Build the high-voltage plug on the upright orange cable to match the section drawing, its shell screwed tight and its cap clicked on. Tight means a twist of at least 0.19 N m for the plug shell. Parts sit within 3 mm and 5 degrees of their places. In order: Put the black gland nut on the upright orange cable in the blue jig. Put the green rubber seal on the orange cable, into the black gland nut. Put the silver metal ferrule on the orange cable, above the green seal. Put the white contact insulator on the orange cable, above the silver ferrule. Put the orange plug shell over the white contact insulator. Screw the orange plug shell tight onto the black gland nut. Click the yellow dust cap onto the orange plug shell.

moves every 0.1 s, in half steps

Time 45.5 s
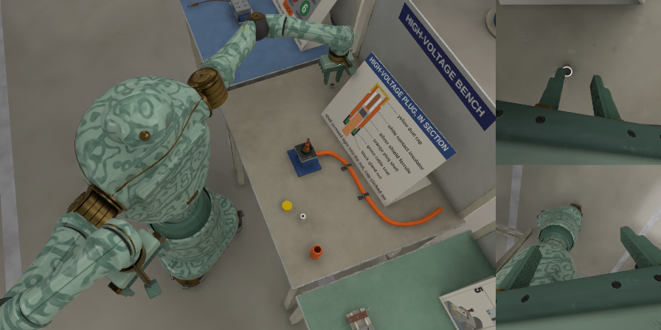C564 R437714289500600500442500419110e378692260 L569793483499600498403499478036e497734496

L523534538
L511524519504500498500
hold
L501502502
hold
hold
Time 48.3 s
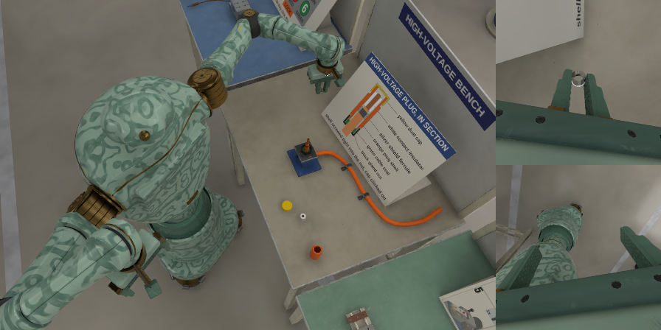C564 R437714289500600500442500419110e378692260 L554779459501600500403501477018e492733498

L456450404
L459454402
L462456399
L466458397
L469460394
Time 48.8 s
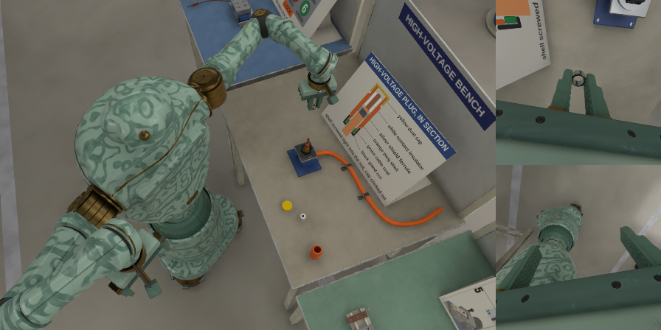C564 R437714289500600500442500419110e378692260 L544767432500600500403500477018e502728493

L472462392
L475466393
L479476398e568480435
L483486411e554476439
L487498436
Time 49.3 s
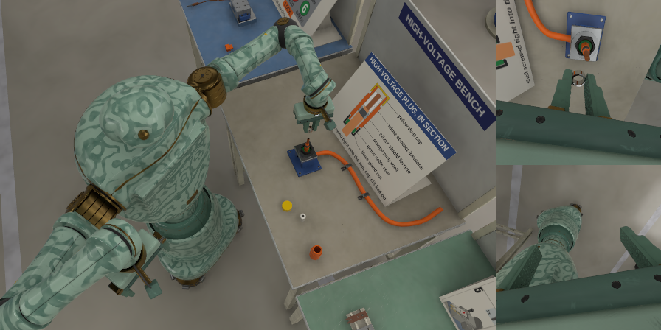C564 R437714289500600500442500419110e378691260 L538761407500600501403500477018e520723477

L491508460
L496510482
hold
hold
hold
hold
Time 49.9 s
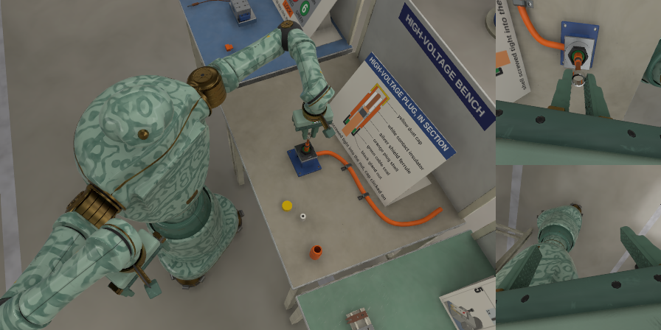C564 R437714289500600500442500419110e378691260 L537762403500600500403500477018e523723473

L502518499
L502536499
L500544500
L498540501
L498534501
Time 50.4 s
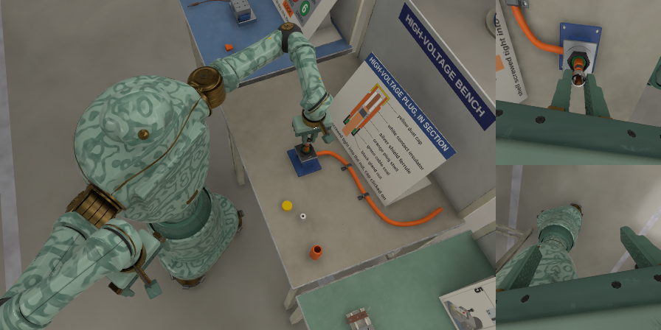C564 R437714289500600500442500419110e378691260 L538771403500600500403500477018e522725473

L498530501
L500528500
L500524500
L500514500
hold
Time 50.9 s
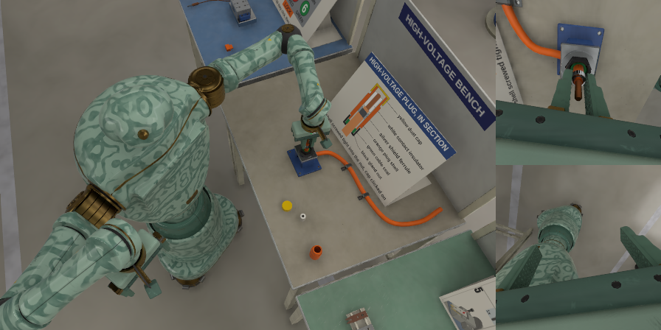C564 R437714289500600500442500419110e378691260 L538777403500600500403500477018e522727474

hold
hold
L500500500
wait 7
L500500500500500500514
hold
hold
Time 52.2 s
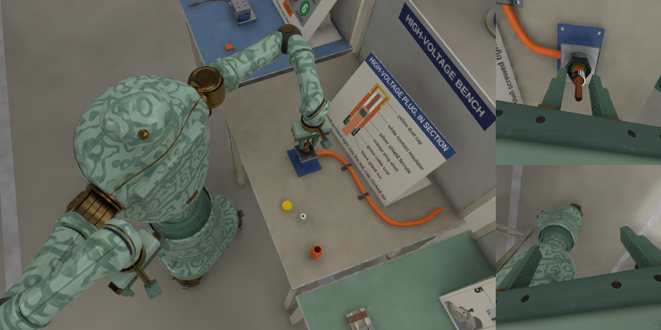C564 R437714289500600500442500419110e378691260 L538777403500600500403500477032e522727474

hold
L498494501
L499482498
L500472491
L502474469500498500500
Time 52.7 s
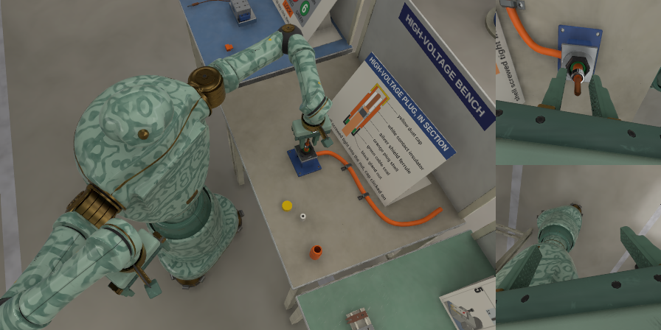C564 R437714289500600500442500419110e378691260 L538773401500600500403500477032e523726473

L502484445500496500504
L502498420
L500510406500496500500
L497520403
L493526400499496498500
